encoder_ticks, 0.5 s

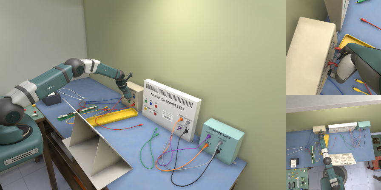R joints -12 65 52 40 126, 816 185 105, 52 61 -59, -6 -67 -74, 0, tips 17 36 106, 19 55 108, 7 45 62. Torso joints 623. Base. Camera 13 -795 720, 63 64 -43, 73 -68 5
1907,2790,2635,2503,3486,0,17,36,106,19,55,108,7,45,62,623,0,0,2048

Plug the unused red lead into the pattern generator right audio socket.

1907,2781,2648,2493,3487,5,17,31,107,18,60,108,7,45,62,623,0,0,2047
